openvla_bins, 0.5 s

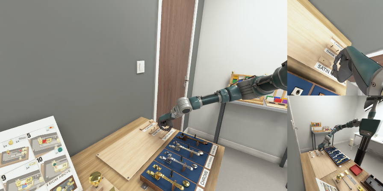R 130 222 818, 2 94 35, -80 -19 57, 0, tips 17 36 106, 19 52 108, 7 44 69, -10 41 61, -21 40 55. Base. Camera 484, 1 -95 -30

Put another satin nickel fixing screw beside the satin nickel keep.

137 100 103 128 102 120 0 128 128 128 128 128 128 128 128 128 128 128 128 128 128 128 128 128 128
